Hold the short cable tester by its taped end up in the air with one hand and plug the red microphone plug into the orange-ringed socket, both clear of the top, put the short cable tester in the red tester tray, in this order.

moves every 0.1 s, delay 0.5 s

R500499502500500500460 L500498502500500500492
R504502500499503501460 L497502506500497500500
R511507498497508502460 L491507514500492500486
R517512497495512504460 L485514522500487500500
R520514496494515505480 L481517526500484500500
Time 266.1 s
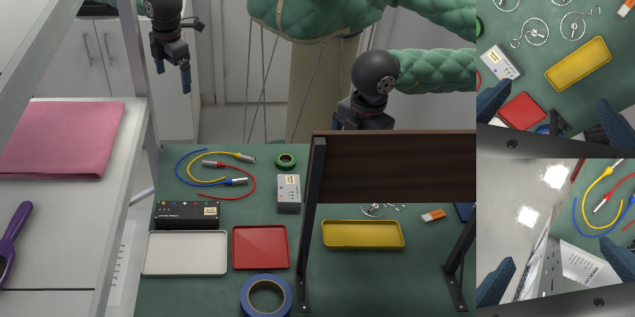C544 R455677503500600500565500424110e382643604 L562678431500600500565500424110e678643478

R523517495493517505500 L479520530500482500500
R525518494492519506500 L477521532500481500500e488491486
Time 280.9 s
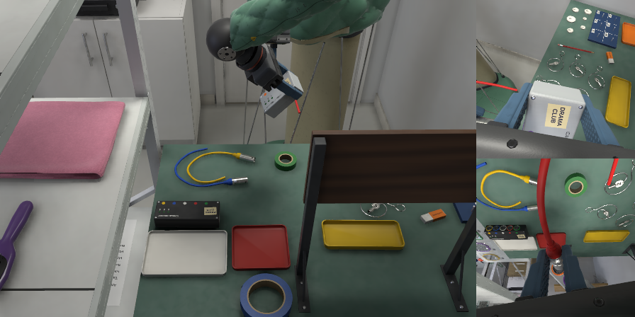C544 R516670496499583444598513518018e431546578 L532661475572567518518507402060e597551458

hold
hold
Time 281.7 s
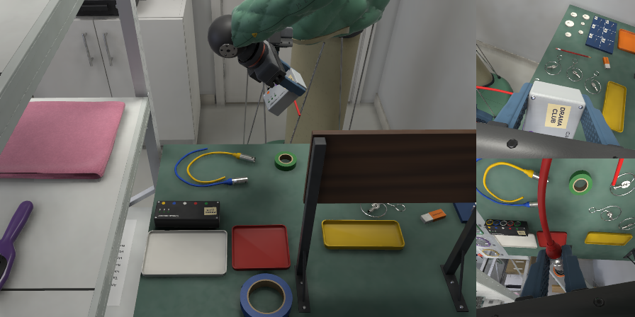C544 R517670494497583444596517520018e435545576 L534660475573566517519504402060e597550458

hold
hold
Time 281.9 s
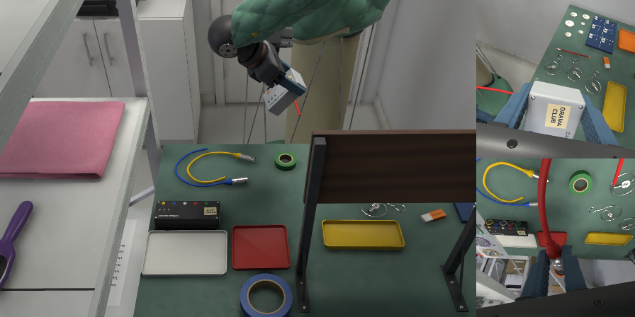C544 R517670493497583444596517520018e435545576 L534660475573566517519504402060e597550458

R501498497e505502496
R502498493500501500500
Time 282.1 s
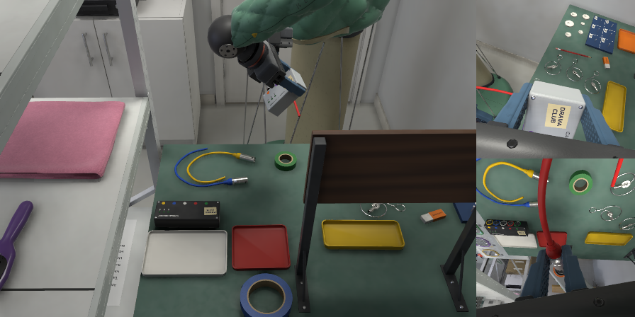C544 R517670493497583444596517520018e435545576 L534660475573566517519504402060e597550458

R502498492
R502498494
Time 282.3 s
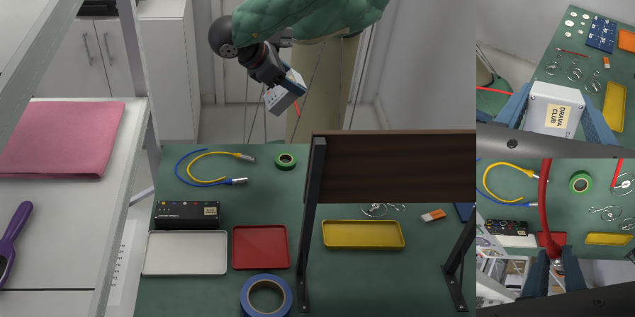C544 R517670493497583444596517520018e435545576 L534660475573566517519504402060e597550458

R501499498
hold
hold
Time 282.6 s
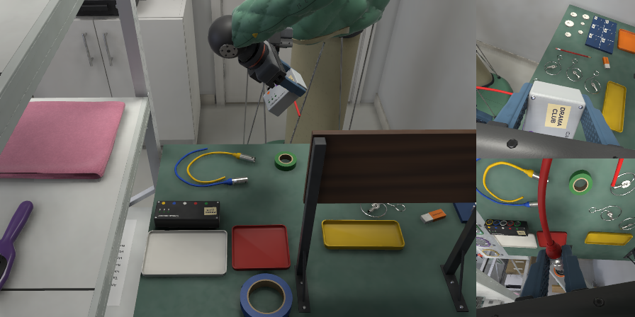C544 R517670493497583444597517520018e436544576 L534660475573566517519504402060e597550458

hold
hold
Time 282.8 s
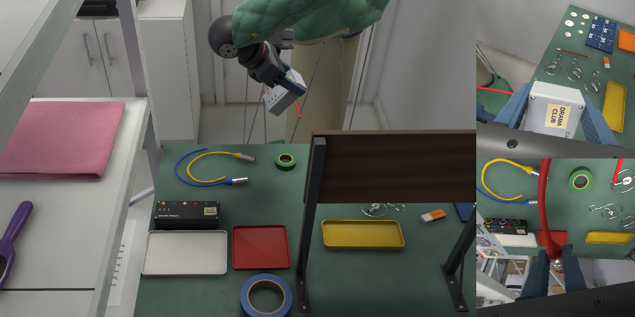C544 R517670491496583444597517519018e437544575 L534660475573566517519504402060e597550459

hold
R501498500
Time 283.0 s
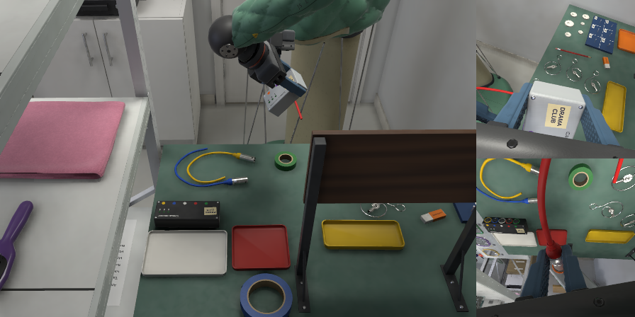C544 R517670490496583444597517519018e437545575 L534660475573566517519504402060e597550459

R501498499
R500499499
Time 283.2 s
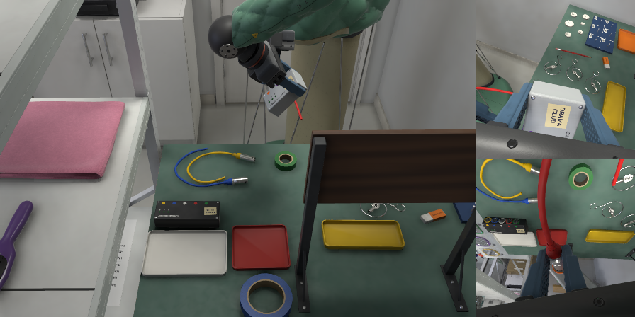C544 R517670490496583444597517519018e437545575 L534660475573566517519504402060e597550459

R500499498
R501499497
R502498495
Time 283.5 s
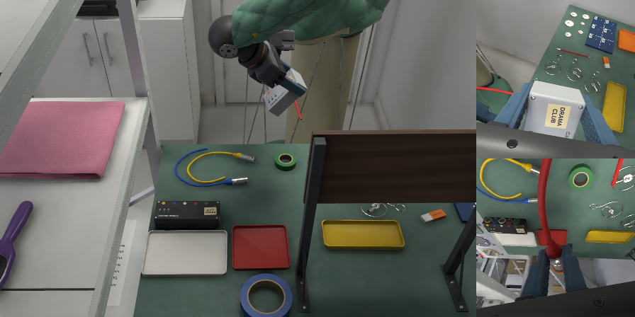C544 R517670490496583444597517519018e437545575 L534660475573566517519504402060e597550459

L500498502501500500500
hold
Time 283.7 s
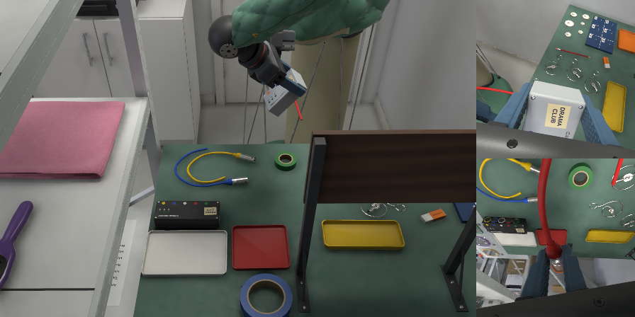C544 R517670489496583444597517519018e438545574 L534660475573566517519504402060e597550459

hold
hold
